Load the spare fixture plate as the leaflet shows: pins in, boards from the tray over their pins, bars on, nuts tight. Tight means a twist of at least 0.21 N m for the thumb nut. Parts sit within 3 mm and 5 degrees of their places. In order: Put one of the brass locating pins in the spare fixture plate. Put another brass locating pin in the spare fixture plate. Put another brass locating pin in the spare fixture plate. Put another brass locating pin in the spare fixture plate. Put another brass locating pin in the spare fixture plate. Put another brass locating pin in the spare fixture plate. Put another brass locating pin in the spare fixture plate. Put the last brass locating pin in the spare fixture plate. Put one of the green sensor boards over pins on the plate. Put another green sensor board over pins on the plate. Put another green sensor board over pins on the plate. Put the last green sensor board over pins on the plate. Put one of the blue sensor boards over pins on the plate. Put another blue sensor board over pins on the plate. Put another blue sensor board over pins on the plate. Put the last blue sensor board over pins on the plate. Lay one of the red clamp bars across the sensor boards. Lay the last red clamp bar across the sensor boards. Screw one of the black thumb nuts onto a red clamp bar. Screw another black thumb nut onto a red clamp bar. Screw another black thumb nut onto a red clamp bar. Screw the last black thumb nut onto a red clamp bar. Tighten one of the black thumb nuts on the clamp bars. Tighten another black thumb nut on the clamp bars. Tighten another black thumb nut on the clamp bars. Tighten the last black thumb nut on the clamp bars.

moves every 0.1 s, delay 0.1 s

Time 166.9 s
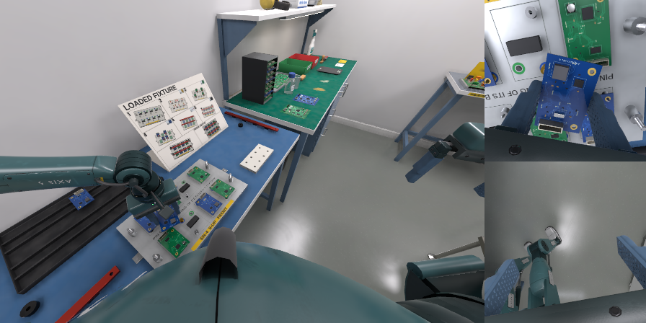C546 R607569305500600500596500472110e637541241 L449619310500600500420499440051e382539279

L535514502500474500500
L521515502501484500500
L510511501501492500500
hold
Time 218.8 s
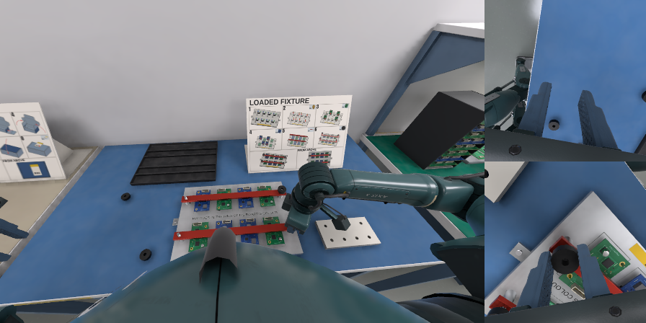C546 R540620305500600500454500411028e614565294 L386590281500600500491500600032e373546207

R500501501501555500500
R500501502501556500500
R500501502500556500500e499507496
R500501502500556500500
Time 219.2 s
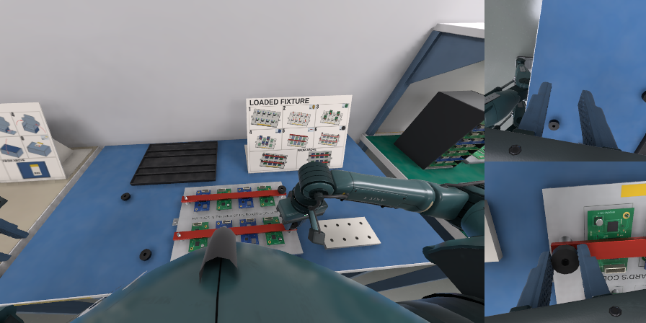C546 R540620305500600499401500486028e613570292 L386590281500600500491500600032e373546207

R500501502501556500500
R500501502501556500500
R501501501500556500500
R501501501500556500500e499508495
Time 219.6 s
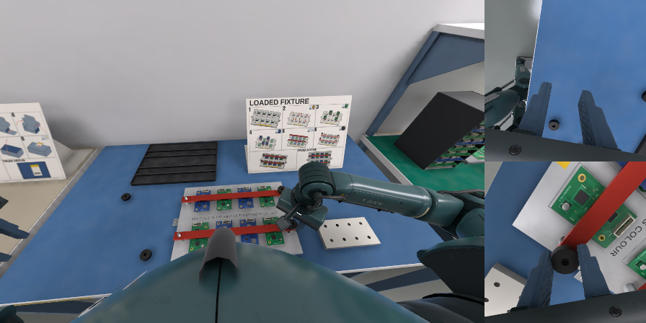C546 R540621305500600499418500557028e613574289 L386590281500600500491500600032e373546207

R501501501501556499500
R501501501500552499500
R501501501500533500500
hold
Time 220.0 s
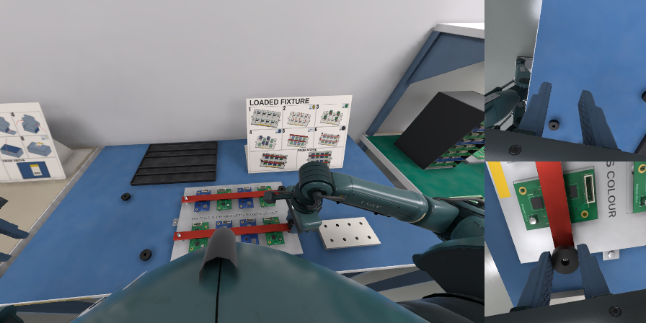C546 R540621305500600499491501600028e612578287 L386590280500600500491500600032e373546207

hold
hold
R501501501500500500515 L502498511500496500510
R501500501500500500507 L503497522500491500500
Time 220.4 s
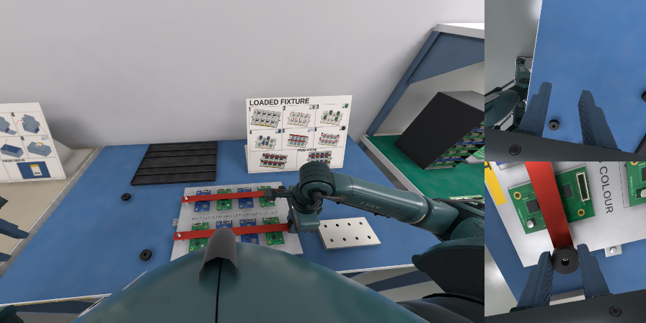C546 R540621305500600499495501600028e612578287 L386590281500600500490500600032e373546207

R500492501500497500500 L505502536500486500500
R500484500500491500506 L507510546500482500500
R500487500500476500500 L507517550500479500500
R500493500500460500500 L507520550500479500500
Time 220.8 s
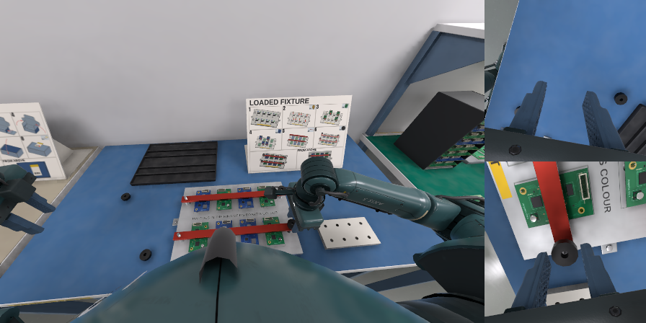C546 R540617306500600499490501599035e612577288 L388591295500600500472500596042e368541222

R500497500500451500500 L507523548501480500500
R500498500500449500500 L507526547501480500500
R500498500500448500500 L507530546501481500500e509495549
R500498500500447500500 L507534544501482500500
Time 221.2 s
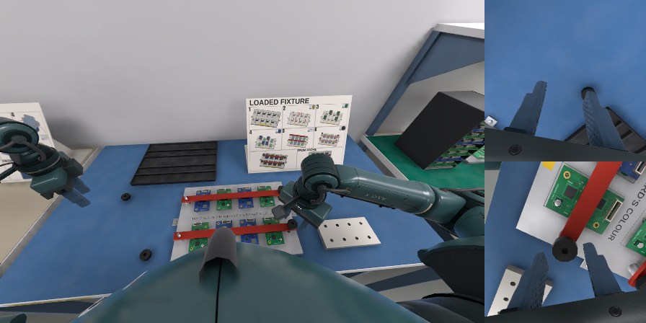C546 R540615305500600499423501564040e612573290 L391603319500600499440501580042e369537245

R500499500500447500500 L505539538501484501500
R500499500500447500500e504489504 L504543530500487501500
R500499500500447500500 L502537518501492500500
R500499500500448500500 L501528508
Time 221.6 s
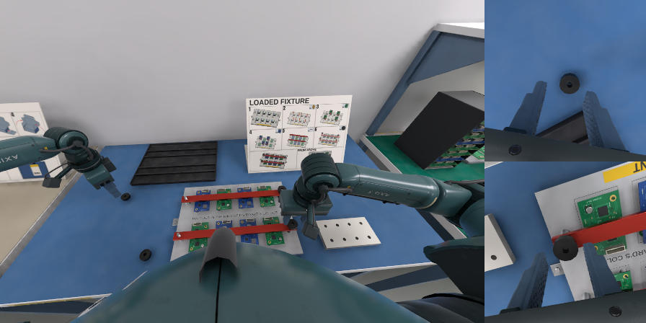C546 R540614305500600500401500488040e613569292 L393620334500600499425501566042e374538265

R500499500500448500500 L500515502501499500500
R500499500500447500500 L500505500
R501500500500448500500
R500500500500448500500
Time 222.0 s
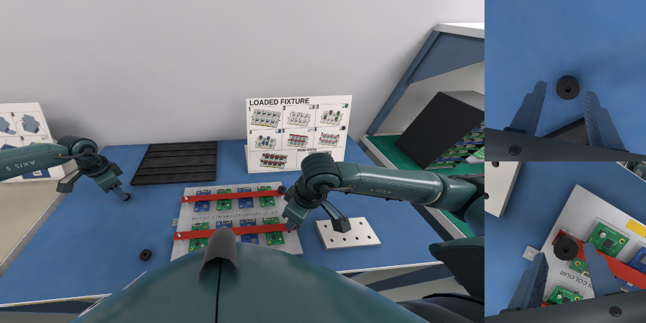C546 R540614305500600500439500421040e614566294 L393626335500600500423500564042e376541268

R500500500499448500500
R500499501499447500500
R500499500500447500500
R500500500500448500500
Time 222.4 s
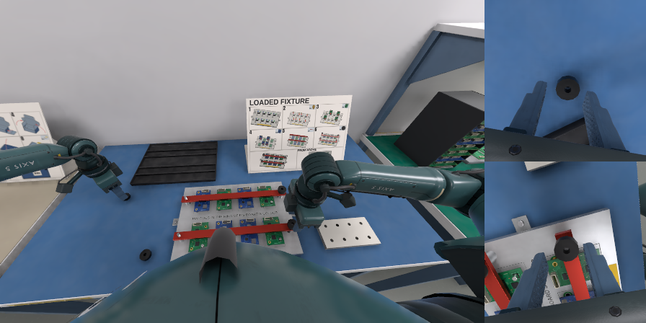C546 R540614306500600500504500400040e614563294 L393626335500600500423500564042e376541268

R500500500500448500500e501491503
R500500500500448500500
R500500500500447500500
R500500500500447500500
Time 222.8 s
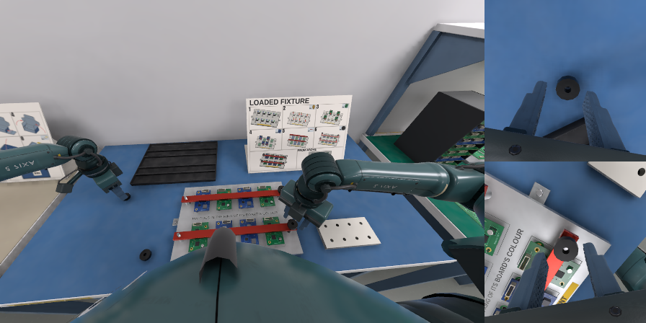C546 R540614305500600500581500441040e614559296 L393625335500600500423500564042e376541268

R500500500500448500500
R500500500499448499500
R500500500500448499500
R500500500500447500500
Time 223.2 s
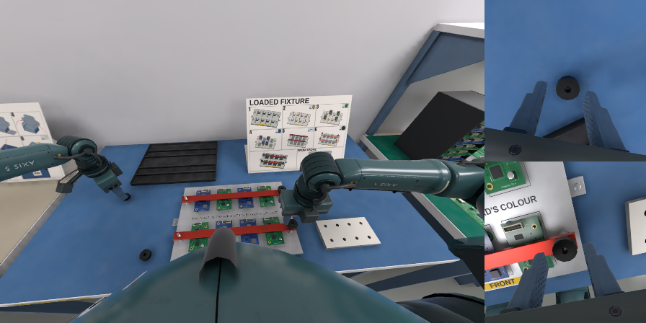C546 R540614306500600500599500516040e614557297 L393625335500600500423500564042e376541268

R501500500500447500500
R501500500500450500500
R500502500500461500500
R500503500500473500500
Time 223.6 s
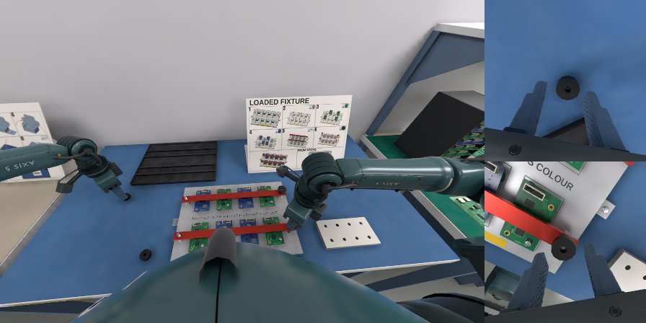C546 R540614306500600500560500580040e615555297 L393625335500600500423500564042e376541268

R500503500500486500500
hold
hold
hold
L499507503500505500500
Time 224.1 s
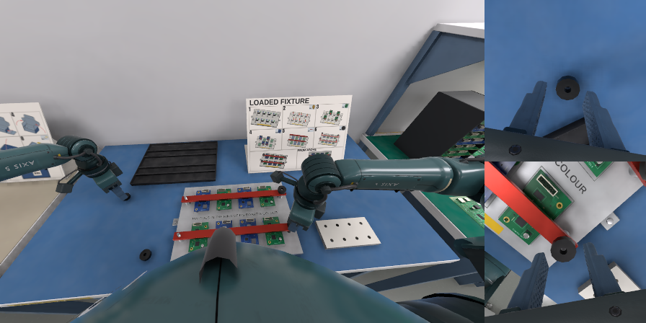C546 R540615306500600500545500589040e615555297 L393625335500600500423500564042e376541268

L499514505500509500500
L500517503
L500515502500502500500
L500510500
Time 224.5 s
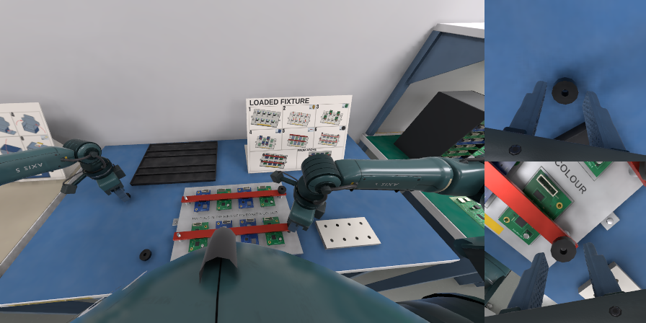C546 R540615306500600500545500589040e615555297 L393629336500600500429500570042e377543270

L500505500500500500460
L500502500500500500460
L500501500500500500462
hold
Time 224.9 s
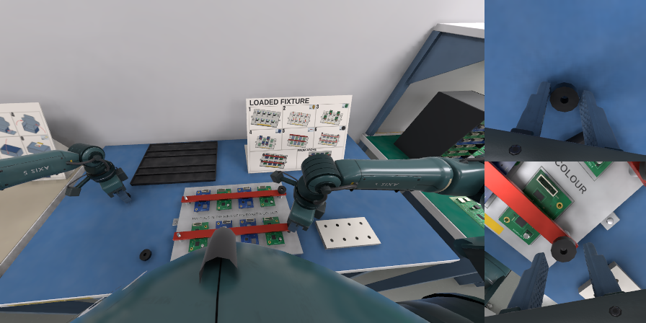C546 R540615306500600500545500589040e615555297 L393633336500600500429500571030e378544271

hold
hold
L501499500
L504490499500498500500
L510481499500496500500
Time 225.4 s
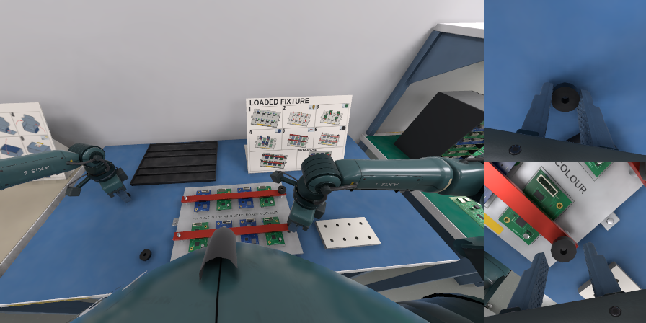C546 R540615306500600500545500589040e615555297 L394633336500600500429500570028e378544271

L524476497500490500500
L538475495500484500500e500487502
Re500497501 L546478494500481500500e504488508
L549482494500480500500
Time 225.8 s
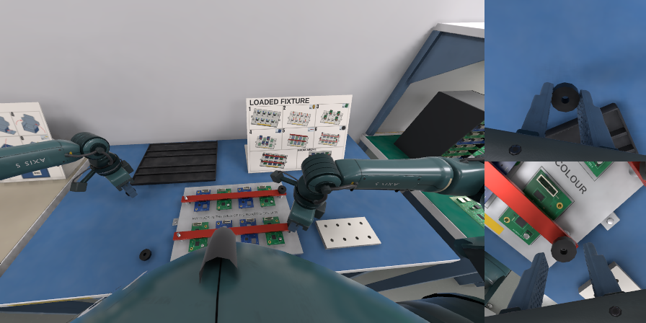C546 R540615306500600500545500589040e615555297 L406622335500600501417500556028e377540270

L550485494500479500500
L551487494500479500500
L552489494499479500500
L552491493499478500500
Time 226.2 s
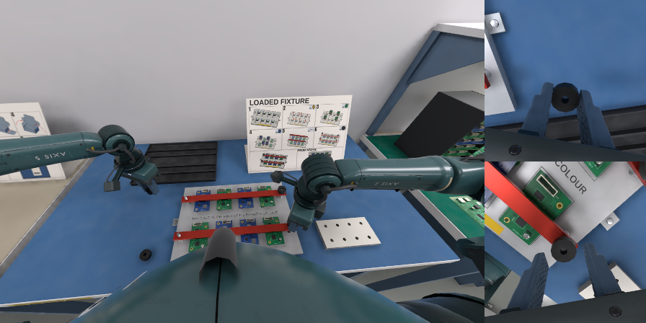C546 R540615306500600500545500589040e615554297 L428616332500600500404500528028e381537276

L552494493500478500500e522495526
L548498494500480500500
L536505496500485499500
L522510497500491499500
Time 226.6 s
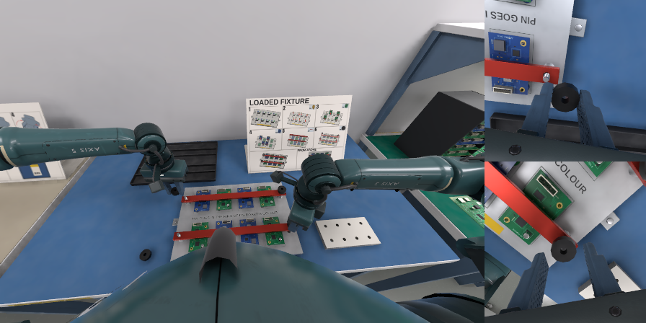C546 R540615306500600500545500589040e615554297 L450614329499600500400499498028e390536287

L510508498
L502503500500498500500
L500500500
L500500500500500500500
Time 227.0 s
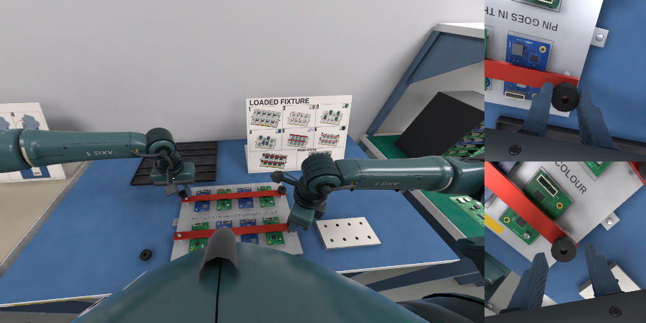C546 R540615306500600500545500589040e615554297 L454617329500600500400500492028e393538291

hold
hold
L499502500
L499504501
L500505501
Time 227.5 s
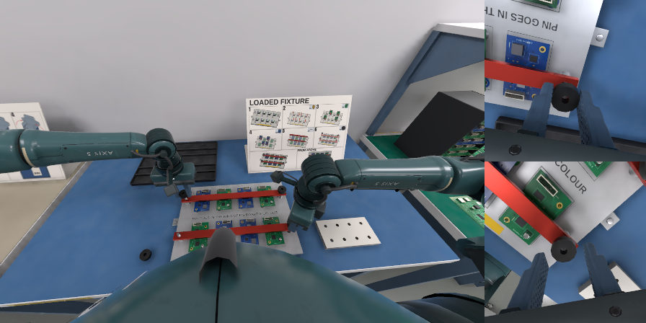C546 R540615306500600500545500589040e615554297 L454617329500600500400500492028e393538291

L501505500
L500505500
hold
L500501500
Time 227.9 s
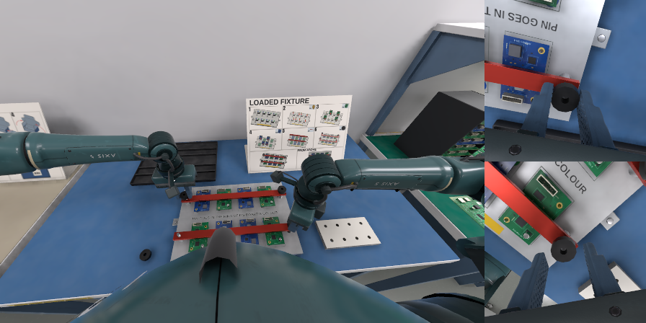C546 R540615306500600500545500589040e615554297 L454620329500600500400500492028e394539291

L500501500
hold
hold
L500501500
L500502500
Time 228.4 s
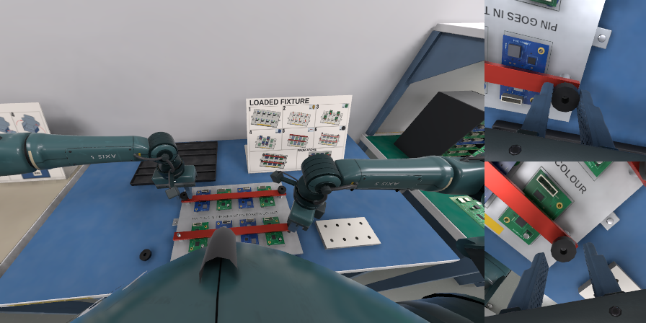C546 R540615306500600500545500589040e615554297 L454620329500600500400500492028e394539291

L500502500
L500502500500504500500
L499501500500523500500
L499501500500543500500
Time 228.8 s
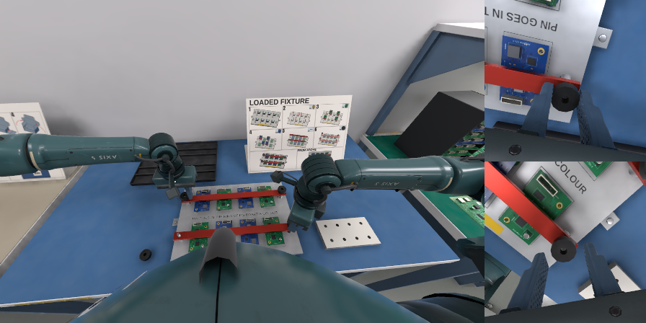C546 R540615306500600500545500589040e615554297 L454621329500600500400500494028e394540291

L499501500500551500500e501496502
L499501500500553500500
L499501500500554500500
L499501500499554500500
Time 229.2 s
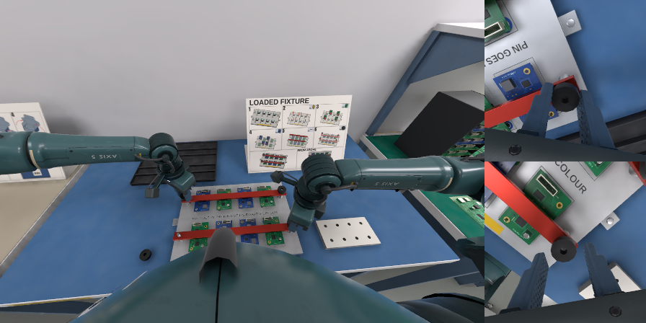C546 R540615306500600500545500589040e615554297 L454620329500600500421500561028e394538292

L499501500499553500500
L499501500500553499500e501498500
L500501500500554499500
L499501500499554500500
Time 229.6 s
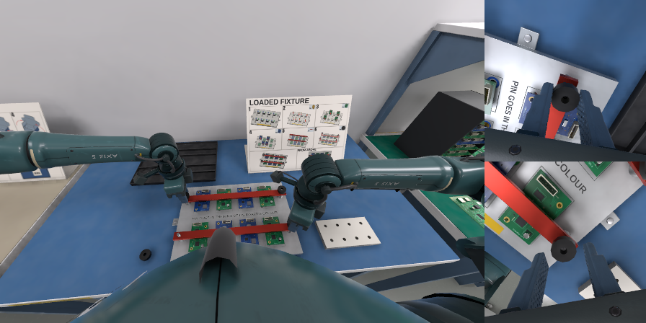C546 R540615306500600500545500589040e615554297 L454620329500600500490500599028e394538292

L500501500499553500500e501497501
L500501500500553500500
L500501500500554500500
L500501500499553500500
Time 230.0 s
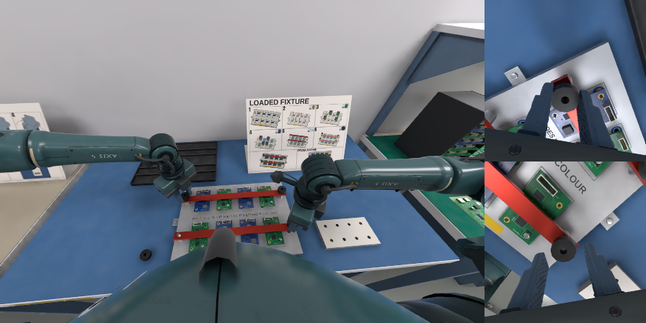C546 R540615306500600500545500589040e615554297 L454621329500600500565500576027e395537292

L500501500500553500500e500497500
L500501500500554500500
L499501499500554500500
L499501500500553500500
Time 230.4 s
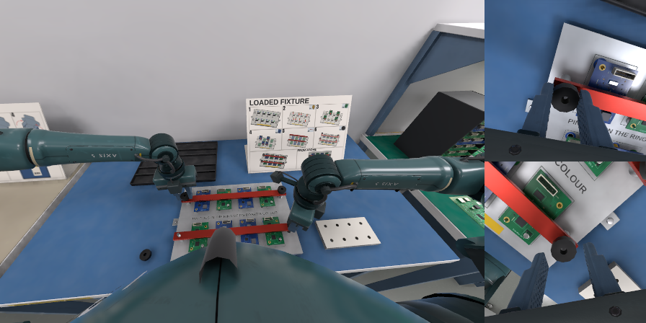C546 R540615306500600500545500589040e615554297 L454621329500600500600500505027e395537292

L499501500500553500500e503497502
L499501500500550500500
L499501500500531500500
L499501500500510500500
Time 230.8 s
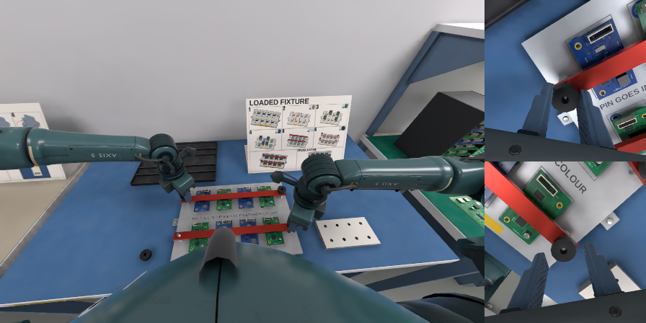C546 R540615306500600500545500589040e615554297 L454621329500600501579500439027e395536292

hold
hold
L499501500500500500515
L499501500500500500508
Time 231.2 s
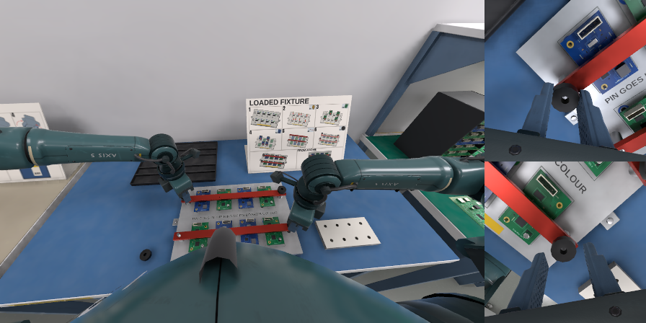C546 R540615306500600500545500589040e615554297 L454621329500600501567501425027e395536292

hold
hold
L501495499500499500500
L500486499500498500500
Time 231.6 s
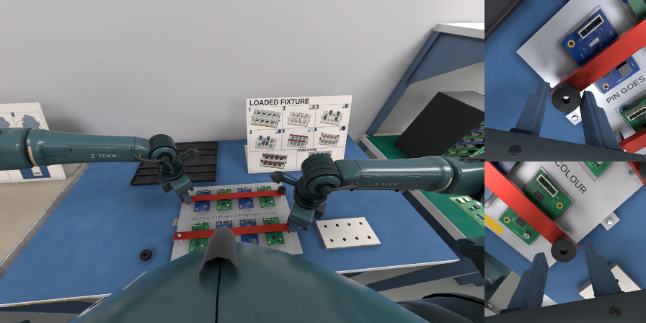C546 R540615306500600500545500589040e615554297 L454621329500600501567500425035e395536292

L497483494500489500507
L492487483500474500500
L487493475499462500500
L485498471500456500500e481497480
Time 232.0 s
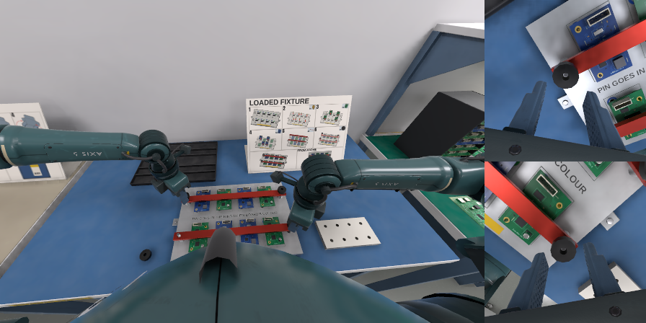C546 R540615306500600500545500589040e615554297 L451615324500600501584500446042e392533289

L484502470500453500500e482499479
L485503470500452500500
L485505469499452500500
L485506469499452500500
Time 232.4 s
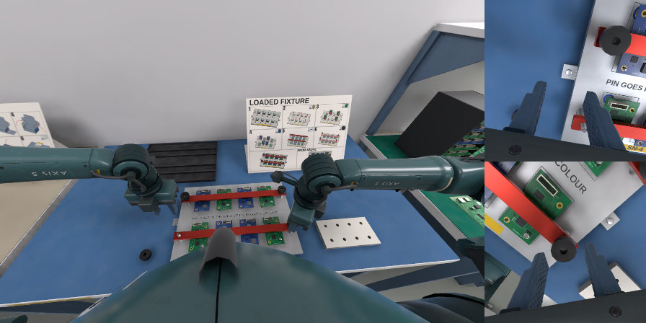C546 R540615306500600500545500589040e615554297 L445615311500600501599500514042e383533279

L484507469500452500500
L484509469500452500500e485507472
L485510470500453500500
L485511471500454500500
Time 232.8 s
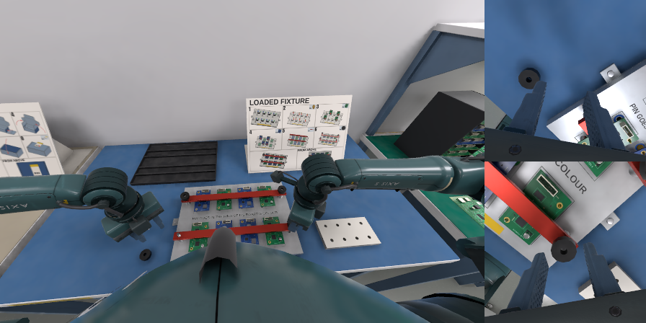C546 R540615306500600500545500589040e615554297 L438619297500600501565499576042e376536267

L487514475499461500500
L492515483499474500500
L496512491500486501500
L498505497500494501500
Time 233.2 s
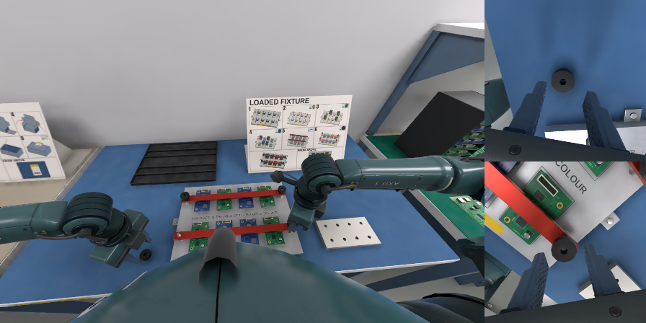C546 R540615306500600500545500589040e615554297 L433625288500600500520500598042e371541256

L500501499
hold
hold
L499507501500497500500
L498515501500493500500
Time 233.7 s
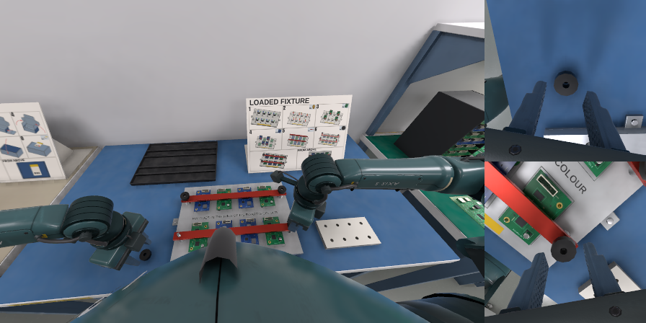C546 R540615306500600500545500589040e615554297 L433625287500600500517500599042e371541256

L498517500
L499514500
L500510500
L500505500500499500460
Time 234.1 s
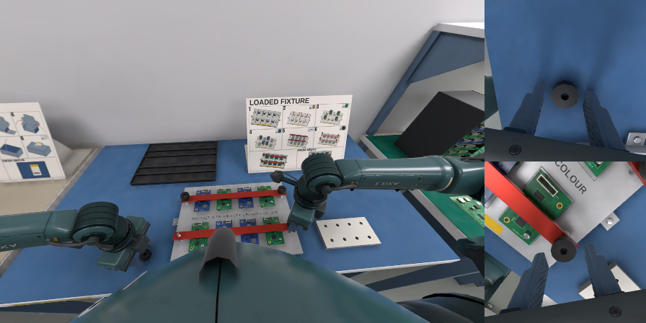C546 R540615306500600500545500589040e615554297 L433632287500600500511500599042e372544258

L500502500500499500460
L500501500501500500460
L500500500
hold
